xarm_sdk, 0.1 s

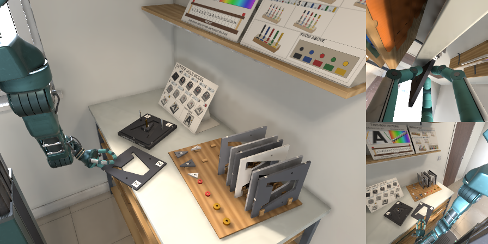R 307 207 849, 76 -65 -1, 1 0 100, 22, tips 0 -20 152, 16 9 153, -16 9 153. Base. Camera 124 -792 1713, 42 72 -55, 87 -50 1
arm.set_servo_cartesian([306.6, 206.8, 848.8, 90.4, 0.0, 49.1])
arm.set_gripper_position(124)
arm.move_thumb(0.0, -20.0, 152.3)
arm.move_index(16.1, 9.3, 152.7)
arm.move_middle(-16.1, 9.3, 152.7)
base.move(0.0, 0.0, 0.0)

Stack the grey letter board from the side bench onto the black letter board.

arm.set_servo_cartesian([306.7, 206.8, 848.8, 90.4, 0.0, 49.1])
arm.set_gripper_position(67)
arm.move_thumb(0.0, -15.0, 152.3)
arm.move_index(11.1, 6.3, 152.7)
arm.move_middle(-11.1, 6.3, 152.7)
base.move(-0.1, 0.0, 0.0)
